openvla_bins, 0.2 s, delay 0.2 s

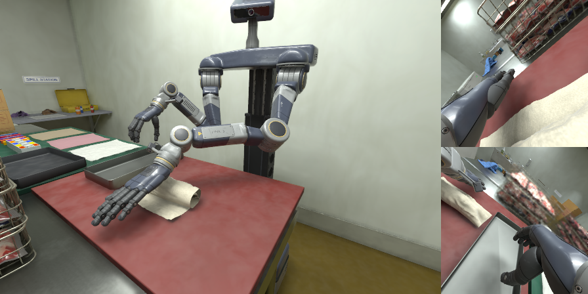R -303 -35 811, -10 98 17, -56 8 -82, 76, tips 15 1 124, 21 92 125, 4 92 125, -13 92 121, -28 94 107. L -217 179 517, -11 99 6, 57 2 82, 29, tips 55 -104 74, 27 -143 97, 4 -153 102, -18 -144 98, -40 -123 85. Base. Camera 1206, 0 -95 -31

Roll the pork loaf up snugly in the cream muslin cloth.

128 128 128 128 128 128 200 128 128 128 128 128 128 128 128 128 128 128 128 128 128 128 143 113 147 131 128 128 78 128 128 128 128 128 128 128 128 128 128 128 128 128 128 128 128 128 128
